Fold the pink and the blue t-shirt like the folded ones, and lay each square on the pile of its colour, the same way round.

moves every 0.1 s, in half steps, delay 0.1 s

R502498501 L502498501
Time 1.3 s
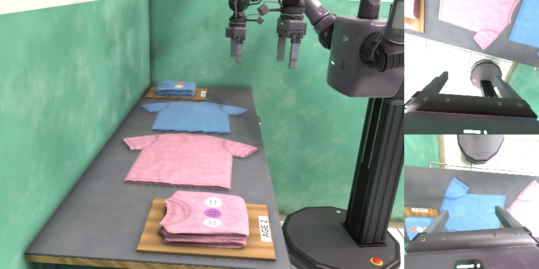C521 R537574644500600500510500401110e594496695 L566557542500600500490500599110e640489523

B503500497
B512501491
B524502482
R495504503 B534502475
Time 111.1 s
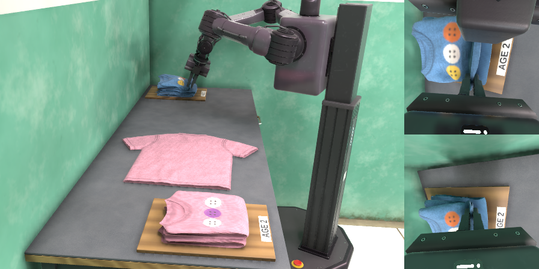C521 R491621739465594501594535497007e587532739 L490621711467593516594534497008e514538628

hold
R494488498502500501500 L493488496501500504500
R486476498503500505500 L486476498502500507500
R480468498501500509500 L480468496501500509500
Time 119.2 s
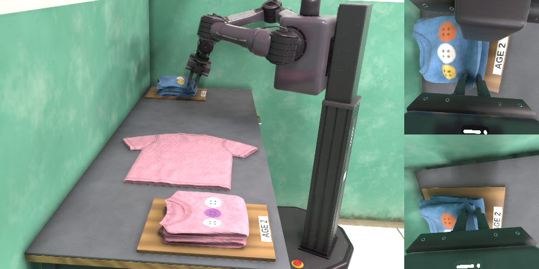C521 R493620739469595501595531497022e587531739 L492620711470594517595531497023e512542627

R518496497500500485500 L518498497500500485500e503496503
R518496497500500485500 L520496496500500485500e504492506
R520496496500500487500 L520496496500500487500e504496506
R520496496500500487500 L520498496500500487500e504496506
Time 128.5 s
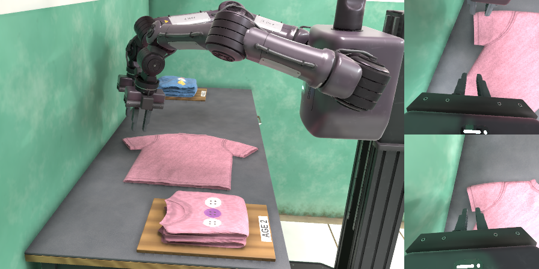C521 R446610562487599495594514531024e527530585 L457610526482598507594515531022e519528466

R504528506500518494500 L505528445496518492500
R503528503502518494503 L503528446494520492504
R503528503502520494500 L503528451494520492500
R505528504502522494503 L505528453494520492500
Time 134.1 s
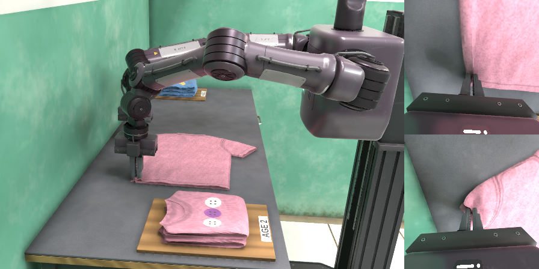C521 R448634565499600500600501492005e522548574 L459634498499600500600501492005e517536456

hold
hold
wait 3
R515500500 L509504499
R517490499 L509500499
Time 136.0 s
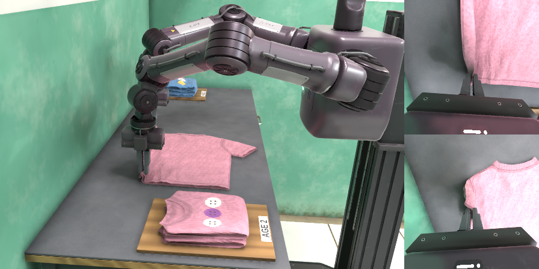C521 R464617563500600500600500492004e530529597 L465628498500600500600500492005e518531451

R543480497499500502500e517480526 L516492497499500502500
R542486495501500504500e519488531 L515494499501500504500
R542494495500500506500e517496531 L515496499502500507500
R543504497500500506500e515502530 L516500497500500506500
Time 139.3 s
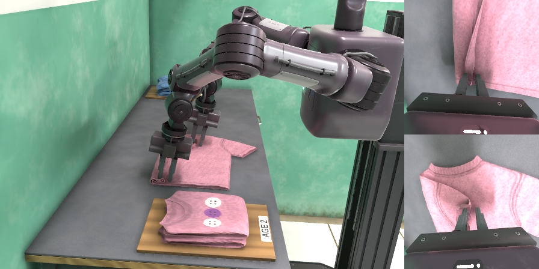C521 R502632560484599502598516491018e543534619 L480633497485599502599515492018e521531436

R522500497500500494500 L513500498499500491500
R524500497498500493500 L515500499499500491500
R523500499498500493500 L515500499499500491500
R521500499500500494500 L516500497499500489500e498500508
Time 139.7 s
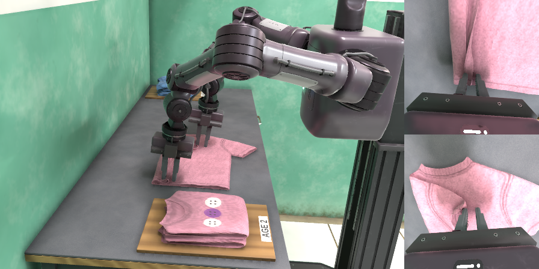C521 R506633560489599501599511491018e543534620 L483633496492600501599508491018e521531437

R522500497500500494500 L516500497499500489500e499494510
R522498497501500492500 L516500497499500491500e497500510
R521498499500500494500 L515498499499500491500
R520500496500500494500 L515500499501500492500
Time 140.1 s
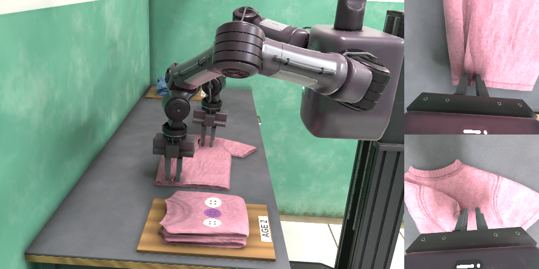C521 R510633560494600501599506491018e543534620 L486633496499600500600501491018e521530438

R520500498500500494500 L513500498501500492500
R518498497499500496500 L513500498499500491500
R517500499499500496500 L513500498498500493500
R515498499499500496500 L513498498499500496500
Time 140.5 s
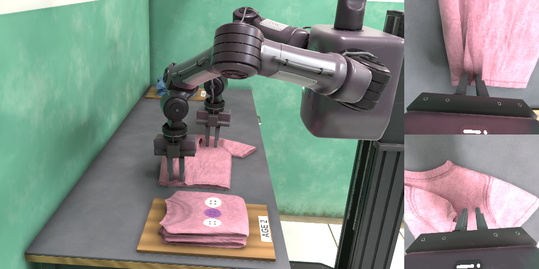C521 R515633559498600500600502491018e543534620 L489633496505600500599495492018e521531439

R515488499 L513488498
R513478498 L511478497
R509484499 L509484499
L504494499
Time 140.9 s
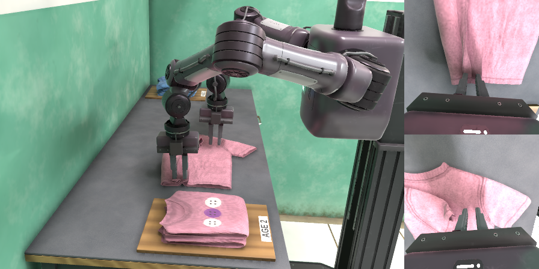C521 R517630559499600500600501491018e544533621 L491630495506600500599494491018e521530437

hold
hold
R503498499
hold
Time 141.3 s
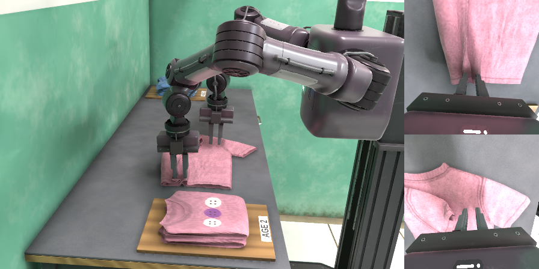C521 R517630559500600500600500491018e544533621 L491630496506600500599494491018e521530437

R501498498
R497498497
R497498497
hold
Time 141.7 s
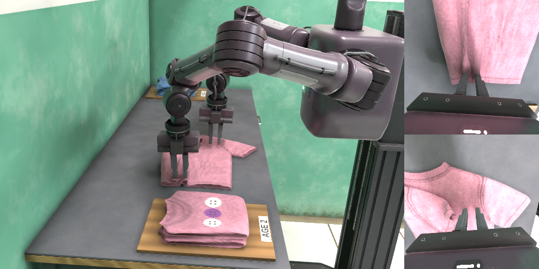C521 R516630559500600500600500491018e544533621 L491630496506600500599494491018e521530437

hold
hold
L494492498500502506500
L485486500500502513491
L479488501501500509491
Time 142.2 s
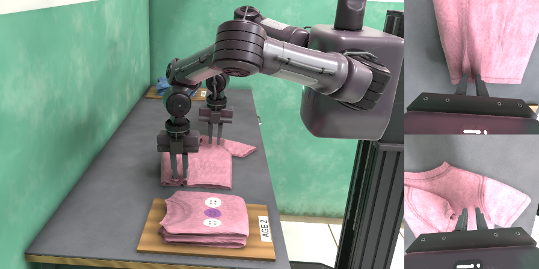C521 R516630559500600500600500491018e544533621 L490629495505600499599495491018e522529437

L474494502501500503482
L472500502
L475504500
L483510501
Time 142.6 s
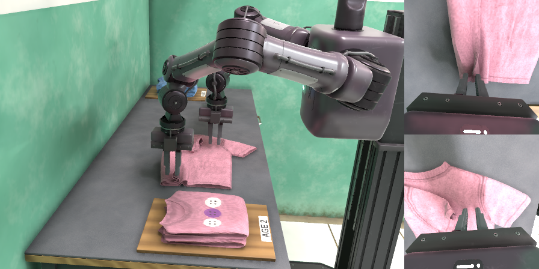C521 R516630559500600500600501491018e544533621 L484628496501600500600499491010e521529438

L492514499
L498514499
L500510500
L503508499
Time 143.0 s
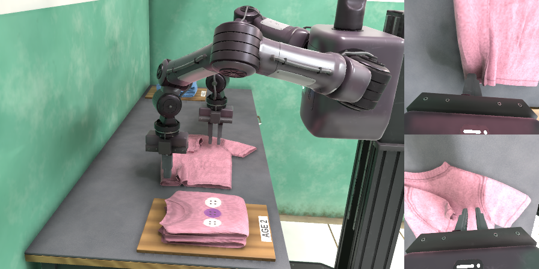C521 R516630559500600500600501491018e544533621 L481631496501600500600499491000e520531440

L503508499
hold
hold
hold
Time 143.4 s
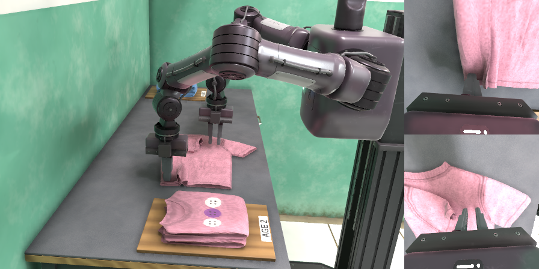C521 R516630559499600500600501491018e544533621 L481633496501600500600499491000e520532441

L503500499
L503504499
L503506499
L503504499
L501504498
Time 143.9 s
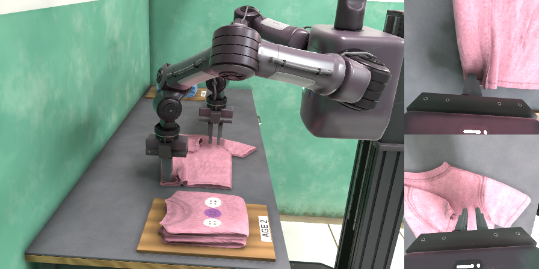C521 R516630559499600500600501491018e544533621 L481633496501600500600499491000e520532441

L496504499
L492502499
L487502500
L485504501
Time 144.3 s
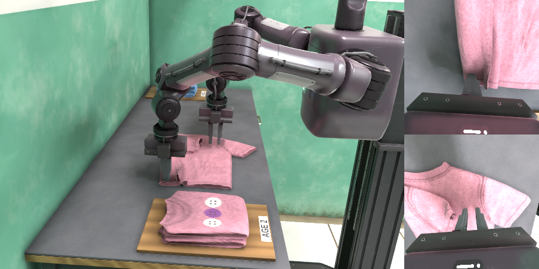C521 R516630559499600500600501491018e544533621 L480634496501600500600499491000e519533442

L482502503
L480502502
L480504502
L483502501
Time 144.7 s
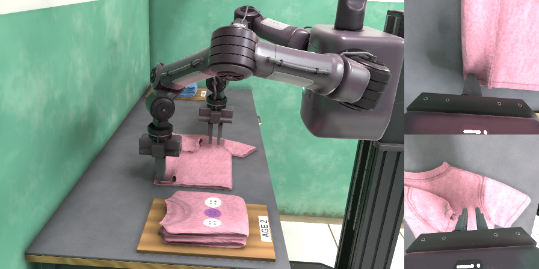C521 R516630559499600500600501491018e544533621 L476634497501600500600499490000e519533444

L483502501
L483504501
L487504502
L489502501
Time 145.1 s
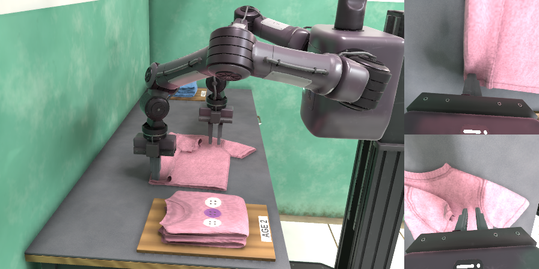C521 R516630559499600500600501491018e544533621 L472634498501600500600499491000e518534447

L492502499
hold
hold
hold
R511498497 L501490498499498502500
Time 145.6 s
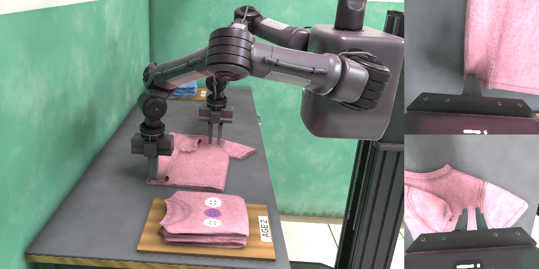C521 R516630559499600500600501491018e544533621 L471634498501600500600499491000e518534448

R523498495500500500503 L501476498
R530496493 L503470499
R532496493500500500506 L506472500501500503510
R533498494 L513478498501500503508
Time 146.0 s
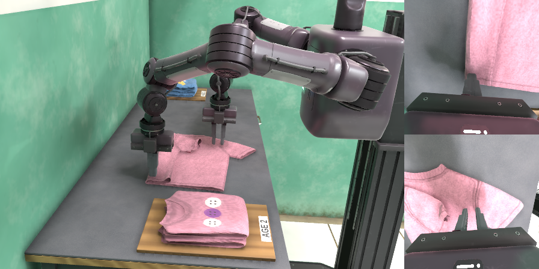C521 R520630558500600500600500491018e545533621 L471630498500600500600500491000e519532447

R534498492501500498503 L520486496499500502515
R532498491 L536490493
R532498491e499494497 L554490488500500500524
R532498491 L569492487
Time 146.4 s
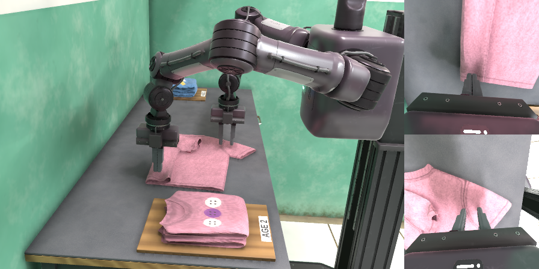C521 R528630556500600500600500491026e545533622 L477626497499600500600501491007e521529440

R530498493500500500505 L574496486500500500515
R527498494 L571498487e514494464
R527498494500500500503 L567500488e512492475
R525498495 L567504488
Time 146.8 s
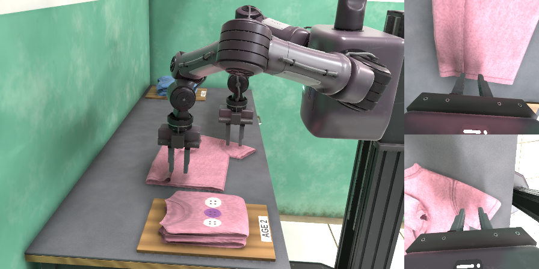C521 R534629555500600500600500491034e545533622 L493625494498600500600502491029e524528431

R520498496 L566508490
R518498495 L564510491
R516500495 L559512492
R514502496 L549512493
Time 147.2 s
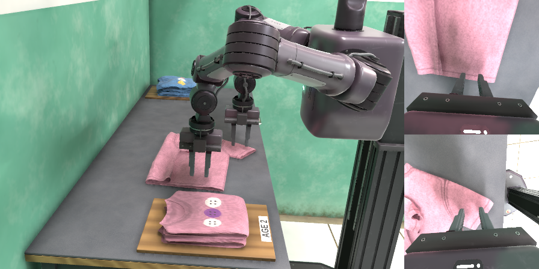C521 R538629554500600500600500491034e545533621 L507627492499600500600501491029e526529426

R511502497500500500503 L537512495
R511506499 L528512497
R509508499 L520512498
R507508498 L513514500
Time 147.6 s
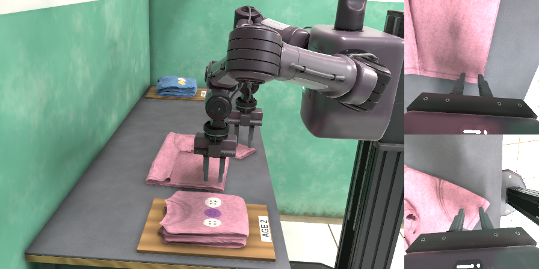C521 R541630554500600500600500491034e544534621 L515630491499600500600501491029e526531425

R505508497500500500503 L507514498
L504508499e498498506
hold
hold
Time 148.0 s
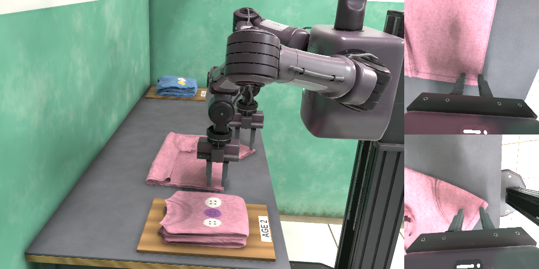C521 R541632553500600500600500491037e543535621 L516633491499600500600501491029e526531425

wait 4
R502500501
L501500498
R502500501
hold
hold
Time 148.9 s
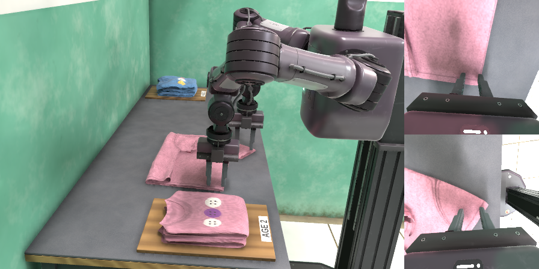C521 R541632554500600500600500491037e544535621 L515633490499600500600501491029e526531425

R502500501 L502500501
R502504501 L502504501
R500506500 L502506501
R501506498 L502506501
R503506499 L503506499
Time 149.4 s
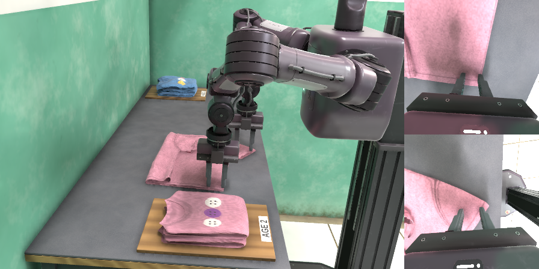C521 R541633554500600500600500491037e543536621 L515634491499600500600501491029e526532425

R502504501 L503506499
R502504501500500500497
R503506499
R503506499
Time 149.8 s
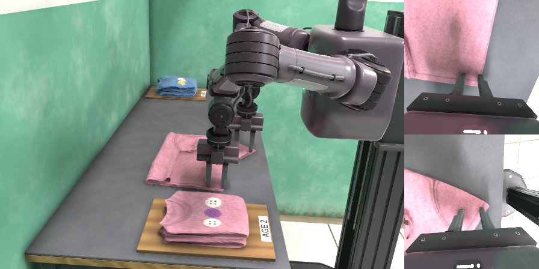C521 R541634554500600500600500491037e543536621 L516634491499600500600501491029e526532425

R502508501500500500496
hold
hold
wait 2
R502506501500500500497 L503506499501500498497
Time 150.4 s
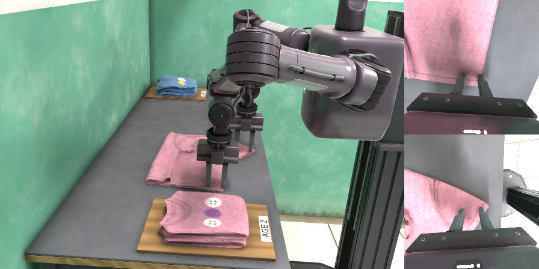C521 R541634554500600500600500491034e543536621 L516634491499600500600501491029e526532425

hold
L503504499
R502504501
hold
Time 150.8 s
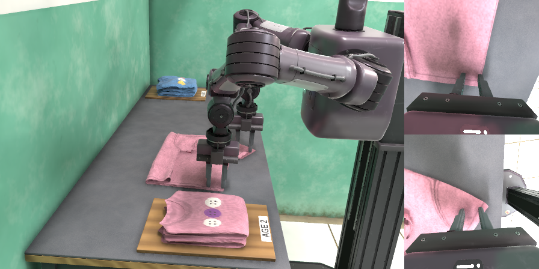C521 R541634554500600500600500491032e543536621 L515634491499600500600501491027e526532425

L503506499
R500506500500500500495 L500506500500500500496
R498506499
R496504501500500500490 L498506499500500500496
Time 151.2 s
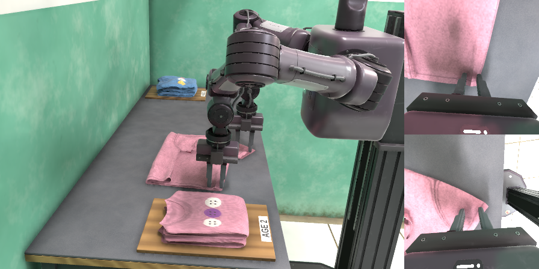C521 R541634554501600500600499492031e543536621 L515634491499600500600501491023e526532425

R494506500
R491506501500500500490 L498506499498500499496
R494504500500500500494 L496506501
R494504500500500500490 L496506499500500500496
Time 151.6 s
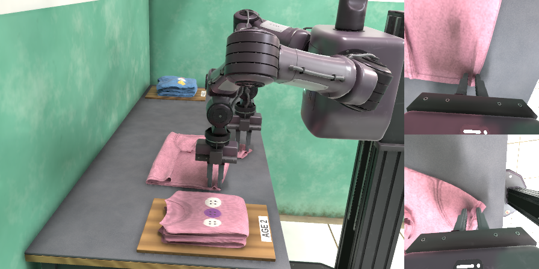C521 R539634554501600500600499492017e543536621 L515634491499600499600501491016e525532426

R494506500 L494506500
R496506501501500503494 L496506499500500500494
R493504502501502503494 L494506500500500500494
R493504502
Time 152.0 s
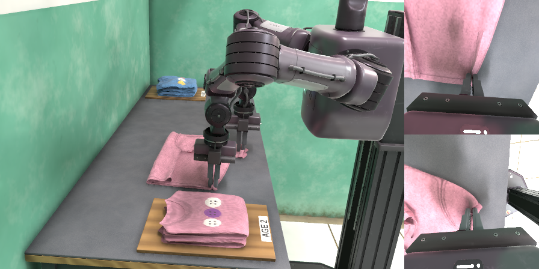C521 R538634554500600500600500492004e543536621 L513634491499600500600501491004e525532426

R496506501500500500500 L498506499
hold
R497506501499500502490
hold
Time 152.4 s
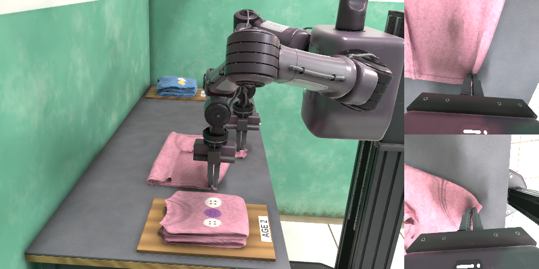C521 R538634554501600500600499492003e543537621 L513634491499600500600501491003e525532426

L498504499
R497504501
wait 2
R496496501 L498502499
R494488500 L498500499
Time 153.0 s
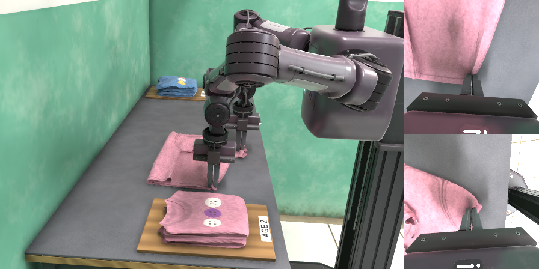C521 R538633554500600500600500492003e544536621 L513634491500600500600500491003e525532426

R494480500 L498496499
R493474502 L498492499
R489472501 L498490499
R484472499e504470495 L498490499
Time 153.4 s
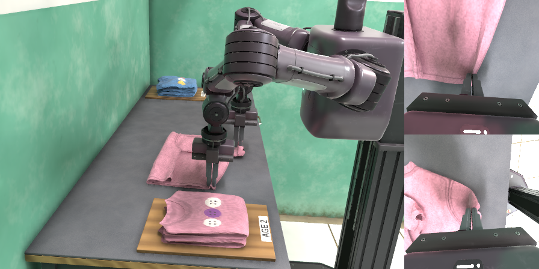C521 R535628554500600500600500492003e545534622 L512633491499600500600501491003e526532426

R480472502e506460489 L496490499
R477470501e506470494 L496490499
R474470502e506482496 L496490501
R472470503 L494490500
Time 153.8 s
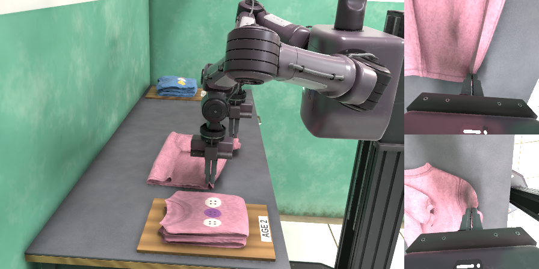C521 R531623554500600500600500492003e546528621 L511631491499600500600501491003e526531426

R468472502 L494490500
R468472502e502478488 L494490500
R466474502e501468484 L491490501
R463476503e499476483 L492490499
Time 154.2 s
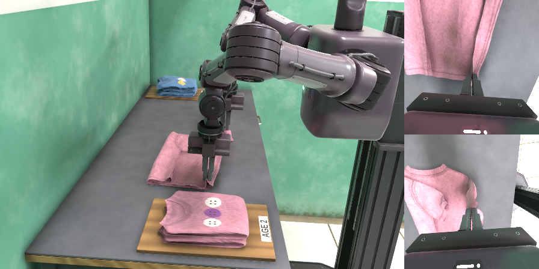C521 R523617555500600500600500492003e548524620 L509629491499600500600501491003e526530426

R463480503501500498500 L494492500499500496500
R463484505499500496500 L493494502500500494500
R461494504500500494500 L491496501500500494500
R463506503500500494500 L492500499500500494500
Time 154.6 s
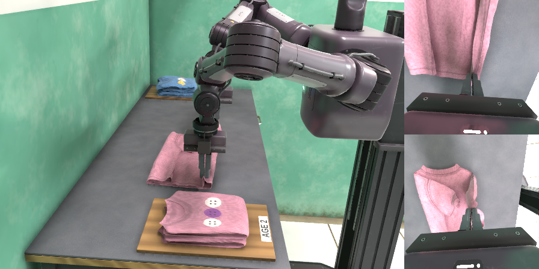C521 R513613556504600500600496492003e546520617 L507627491503600500600497491003e526529427

R463512503499502496500 L492502499500500494500
R465514503499500496500 L492502499500500494500
R465516503500500494500 L494502500498500493500
R468520502500500494500 L494504500498500493500
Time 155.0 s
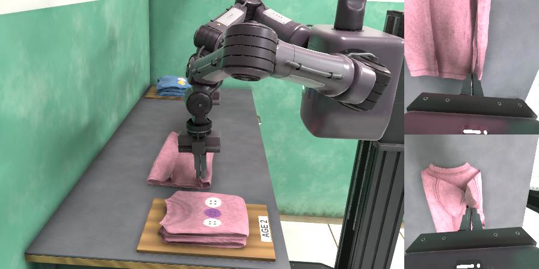C521 R505616557508600499599492492003e542522613 L505628491509600499599491491003e525530429

R470522503499500496500 L494506500500500494500
R470522503499500496500e479508474 L494506500500500494500
R474522502499500496500 L496504501500500494500
R478524503499500496500 L496504501500500494500
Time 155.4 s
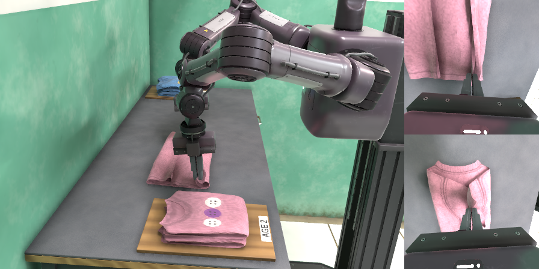C521 R498621557512599499599488492003e538524609 L503629492513599499599487491003e524530431

R480522502500500494500 L498506499498500493500
R483522501500500494500 L498506499498500493500
R485522501499500496500 L498506499500500494500
R489522501499500496500 L498504499500500494500
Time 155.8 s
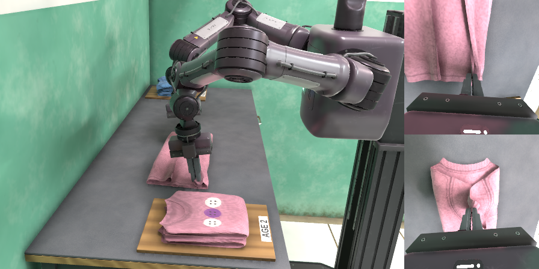C521 R493627558517598498598483492003e534528603 L502631492519598498598481491003e522532434

R496518501500500494500 L500504500500500494500
R498516499 L502504501500500494500
R500510500501500498500 L502502501
hold
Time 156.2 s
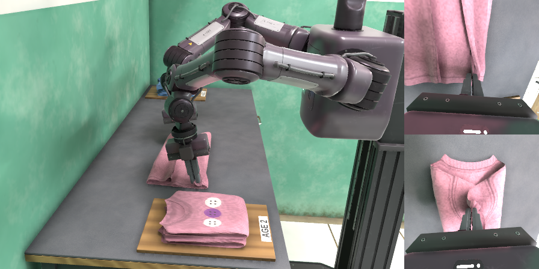C521 R492631558521598498598479492003e532530601 L502632492524597498597476492003e521533435

hold
hold
hold
L496498501
L489496501
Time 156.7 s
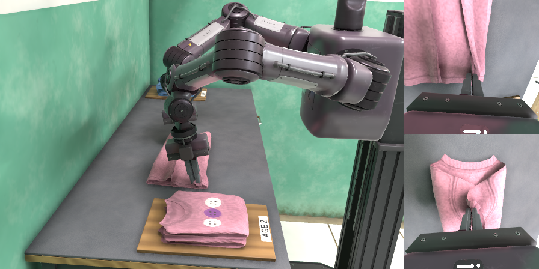C521 R492631558521598499598479492003e532530601 L501632492523597498597477492003e521533436

L487494500
L487496500
L487500500
L489502501
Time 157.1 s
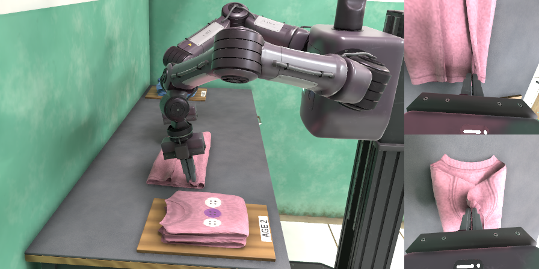C521 R492631558521598499598479492003e532530601 L498631492523597498597477492003e521533437

L489502501
L492502499
hold
hold
